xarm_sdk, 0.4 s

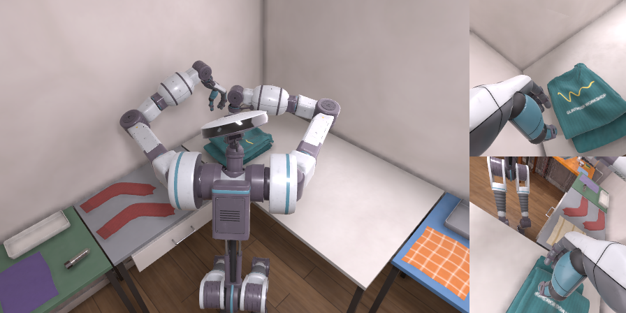R 564 33 212, 28 -26 -92, -68 62 -38, 43, tips 22 26 153, 30 89 155, 5 90 155. L 765 174 279, -19 17 -97, -72 65 25, 42, tips 22 -26 153, 30 -89 155, 6 -89 154. Base. Camera -788 -133 1292, 74 10 -66, 9 -99 -5
right.set_servo_cartesian([563.9, 32.5, 212.2, -157.4, -0.1, -132.5])
right.set_gripper_position(305)
right.move_thumb(21.6, 26.3, 152.9)
right.move_index(29.8, 89.2, 154.8)
right.move_middle(5.4, 89.8, 154.9)
left.set_servo_cartesian([765.3, 173.7, 278.8, 165.3, 0.2, -132.2])
left.set_gripper_position(303)
left.move_thumb(21.5, -26.4, 153.2)
left.move_index(29.8, -89.3, 154.5)
left.move_middle(5.7, -89.1, 154.4)
base.move(0.0, 0.0, 0.0)

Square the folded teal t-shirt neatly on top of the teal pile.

right.set_servo_cartesian([561.3, 38.3, 205.0, -156.1, -0.2, -132.5])
right.set_gripper_position(286)
right.move_thumb(21.2, 26.7, 153.4)
right.move_index(29.8, 87.0, 154.3)
right.move_middle(5.4, 87.4, 153.9)
left.set_servo_cartesian([757.8, 180.2, 266.4, 168.5, 0.2, -132.3])
left.set_gripper_position(268)
left.move_thumb(21.5, -30.4, 152.7)
left.move_index(29.8, -87.2, 154.0)
left.move_middle(5.7, -88.1, 154.4)
